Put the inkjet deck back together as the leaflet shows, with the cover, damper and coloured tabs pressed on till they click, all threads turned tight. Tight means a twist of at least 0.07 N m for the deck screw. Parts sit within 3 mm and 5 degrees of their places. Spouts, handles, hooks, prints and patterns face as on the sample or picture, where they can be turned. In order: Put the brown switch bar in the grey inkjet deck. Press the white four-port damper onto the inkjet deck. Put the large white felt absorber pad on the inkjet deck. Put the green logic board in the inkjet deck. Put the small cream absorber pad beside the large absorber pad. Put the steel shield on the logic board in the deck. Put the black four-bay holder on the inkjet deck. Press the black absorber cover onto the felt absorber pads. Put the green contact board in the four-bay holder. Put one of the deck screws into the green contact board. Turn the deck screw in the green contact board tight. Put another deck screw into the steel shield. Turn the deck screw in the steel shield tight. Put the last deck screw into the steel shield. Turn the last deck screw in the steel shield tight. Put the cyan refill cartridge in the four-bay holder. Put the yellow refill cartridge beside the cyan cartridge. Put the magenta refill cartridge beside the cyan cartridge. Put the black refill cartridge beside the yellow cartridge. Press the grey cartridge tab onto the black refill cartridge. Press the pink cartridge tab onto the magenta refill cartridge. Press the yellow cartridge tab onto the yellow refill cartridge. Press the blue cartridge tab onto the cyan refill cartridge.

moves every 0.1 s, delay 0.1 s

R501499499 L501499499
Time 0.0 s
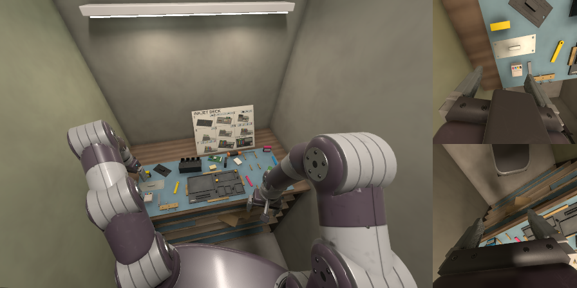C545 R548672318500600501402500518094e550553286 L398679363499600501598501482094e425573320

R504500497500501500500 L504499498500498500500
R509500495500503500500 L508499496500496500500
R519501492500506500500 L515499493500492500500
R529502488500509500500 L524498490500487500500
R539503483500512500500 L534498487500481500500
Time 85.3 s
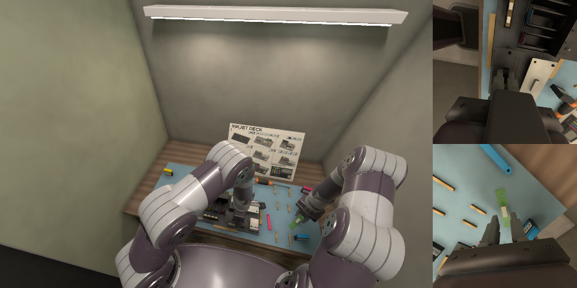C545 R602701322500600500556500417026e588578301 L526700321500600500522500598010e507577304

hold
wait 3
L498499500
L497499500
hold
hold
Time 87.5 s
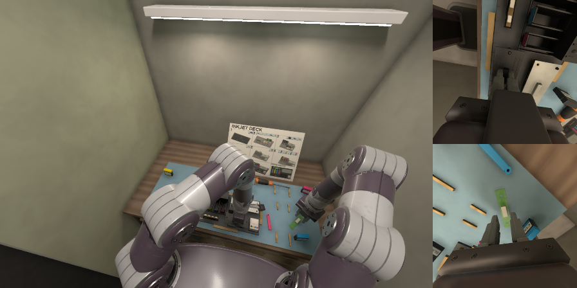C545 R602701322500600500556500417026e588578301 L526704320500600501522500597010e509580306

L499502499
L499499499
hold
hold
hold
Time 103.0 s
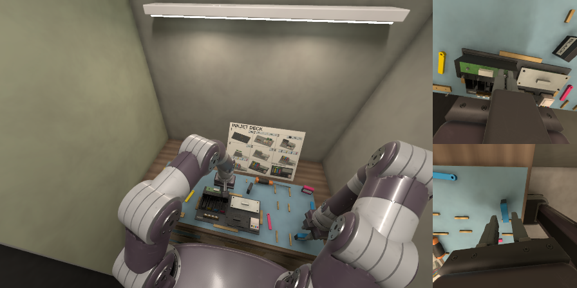C545 R598692302500600501498501400030e590566293 L511694352500600501598500478008e490581316

hold
hold
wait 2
L499499500500500500505
hold
hold
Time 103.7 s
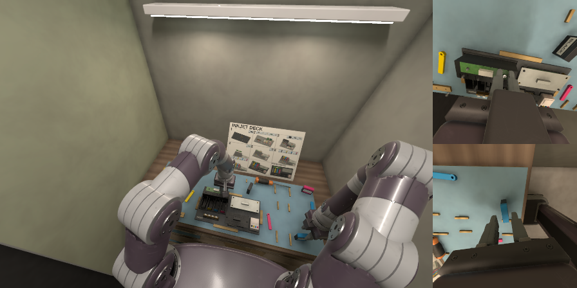C545 R598692302500600501498501400030e590566293 L511694352500600501598500478013e490581315

L499496499
L499493499500498500500
L499494500500482500500
L499497500500464500500
L499499499501454500500
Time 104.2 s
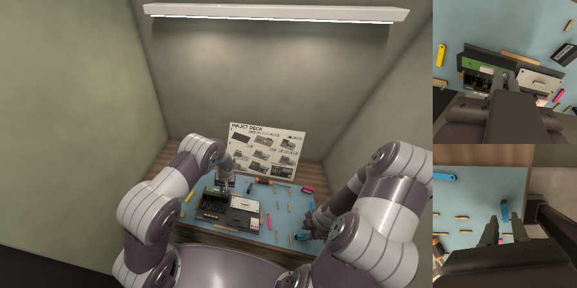C545 R598692302500600501498501400030e590566293 L511693352500600501600500496013e489580315

L499499499501452500500
L499499499500452499500
L499500499500452499500
L498500499500452500500
L499499499500452500500
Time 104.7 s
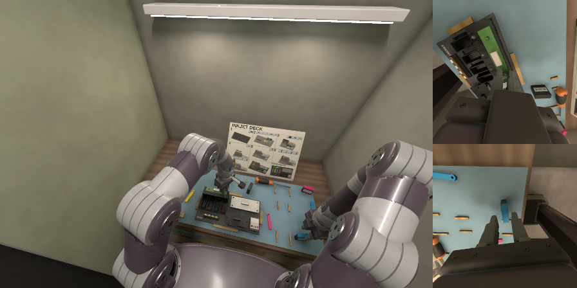C545 R598692302500600501498501400030e590566293 L511693352500600501565499576013e489580315

L499499499501452500500
L499499499501452500500
L499499499500452500500
L499499499500452499500
L499499500501452500500
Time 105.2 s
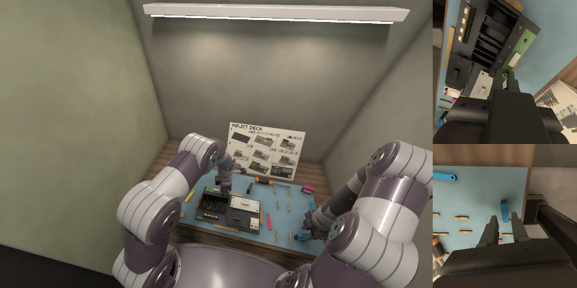C545 R598692302500600501498501400030e590566293 L511693352500600501481499598013e489580315

L499500500501454500500
L499503499500470500500
L499505499
L499504499
hold
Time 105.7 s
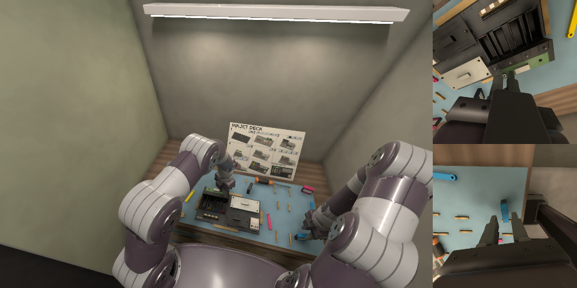C545 R598692302500600501498501400030e590566293 L511694352500600501433499574013e490581316

hold
L499499499501500500487
hold
hold
hold
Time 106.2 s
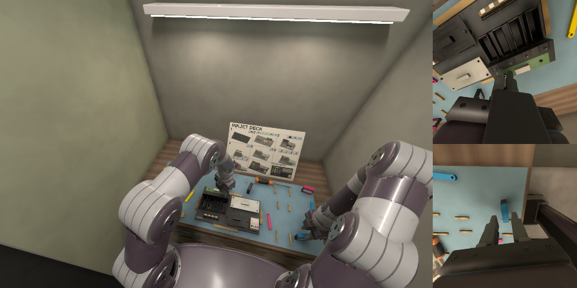C545 R598692302500600501498501400030e590566293 L511694352499600502433498575007e490581315

L499499500500502499500
L499499500500520500500
L499500499500542500500
L499500499499552500500
L499500499499554500500
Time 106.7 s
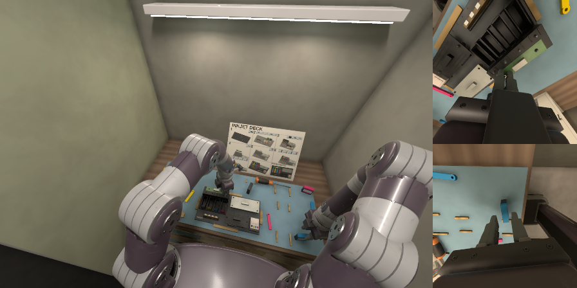C545 R598692302500600501498501400030e590566293 L511694352500600502469498595007e490581316

L499500499500555500500
L499500499500554500500
L499500499499554500500
L499500499499555500500
L499500499500556500500
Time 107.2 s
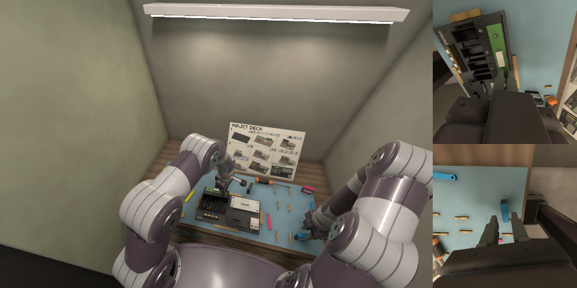C545 R598692302500600501498501400030e590566293 L511694352500600501565499576007e490581316

L499500499500555500500
L499500499500554501500
L499500499500555501500
L499500499500555500500
L499500499499554500500
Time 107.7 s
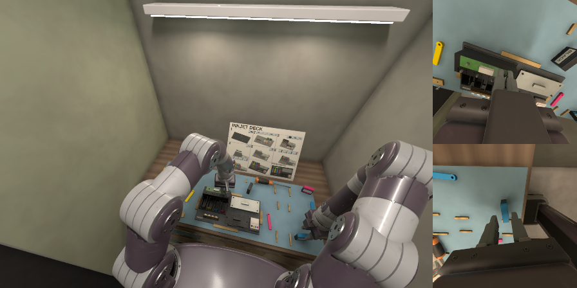C545 R598692302500600501498501400030e590566293 L511695352500600502599500483007e490581316

Re500500501 L499500499500554501500e499503498
L499500499500555501500
L499500499500554500500
L499500499500555500500
L499500500500555500500
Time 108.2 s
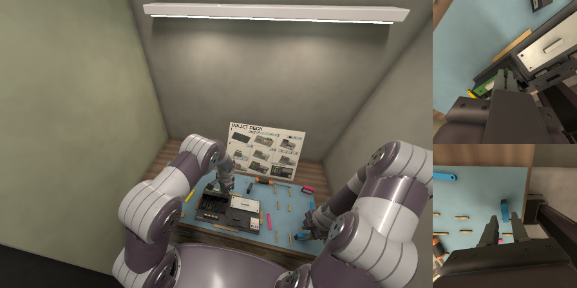C545 R598692302500600501498501400030e590566293 L511694352500600501537501407007e490581316

L499500500500554500500
L499500499500555500500
L499500499500555500500
L499500499500555500500
L499500499501555500500
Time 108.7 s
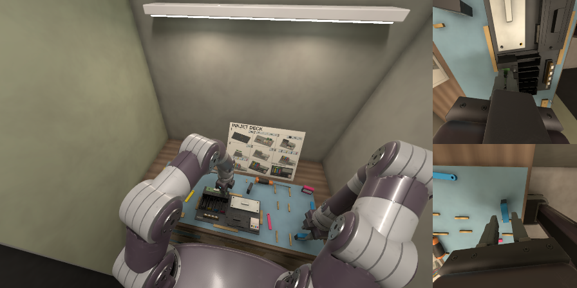C545 R598692302500600501498501400030e590566293 L511695352500600500440500420007e490581316

L499500499501555500500
L499500499500555500500
L499500499500554500500
L499500499500552500500
L499500499500534500500
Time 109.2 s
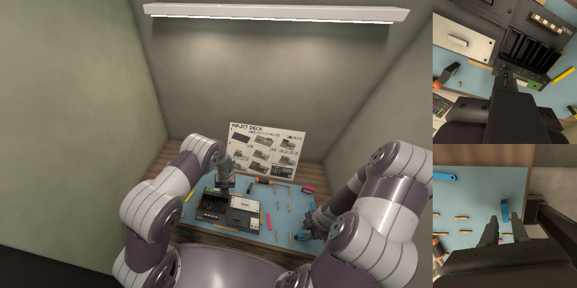C545 R598692302500600501498501400030e590566293 L511695352500600501401500510007e490581316

hold
L499500499500502500500
hold
L499500499500500500510
L499500500500499499505
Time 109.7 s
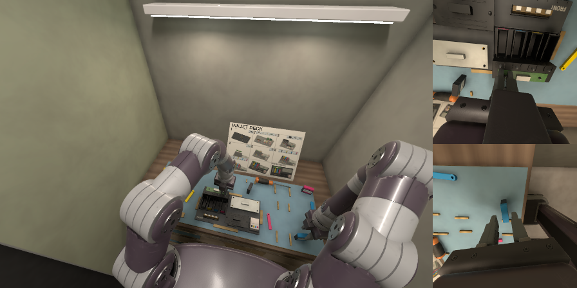C545 R598692302500600501498501400030e590566293 L511695352499600501405499531008e490581316

L499499500
L499495500
L499491499500498500500
L499493499500480500500
L499497499500458500500
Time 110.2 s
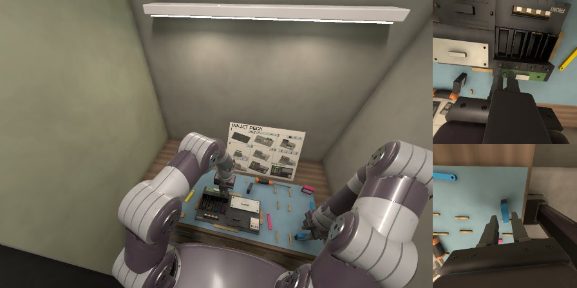C545 R598692302500600501498501400030e590566293 L511693352500600501403500526012e489580315

L499499500500447500500
L499499500500445500500
L499499499501445500500
L499500499501445500500
L499499499500445500500
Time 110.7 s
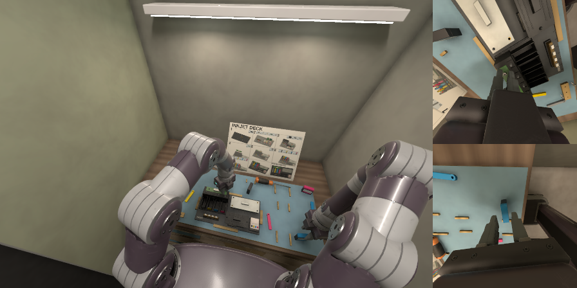C545 R598692302500600501498501400030e590566293 L511692352500600501425501434012e489579315

L499499499500446500500
L499499499500446500500
L499500499500445499500
L499500499501445499500
L499499499500445500500
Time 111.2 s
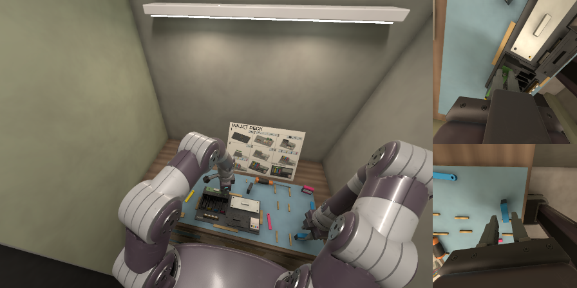C545 R597692302500600501498501400030e590566293 L511693352500600501518501402012e489579315

Re500500501 L499499499500445500500e499503498
L499499500500445500500
L499499500500445500500
L499499499500446500500
L499499499501445500500
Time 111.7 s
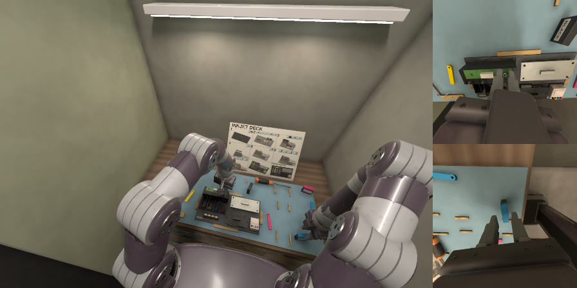C545 R598692302500600501498501400030e590566293 L511692352500600501593501464012e489580315

L499499499501445499500
L499499499500446499500
L499500499500445500500
L499500499500446500500
L499499499501445500500
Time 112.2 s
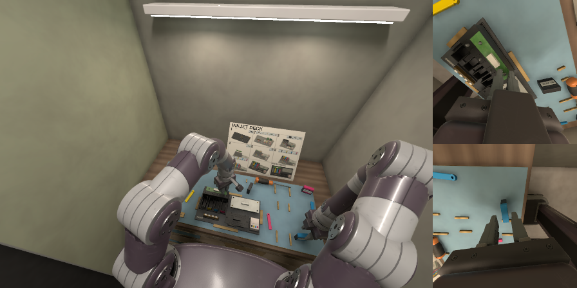C545 R598692302500600501498501400030e590566293 L511693352500600501579500561012e489580315

L499499499501445500500
L499499499501445499500
L499499499500446499500
L499499500500445500500
L499499500500445500500
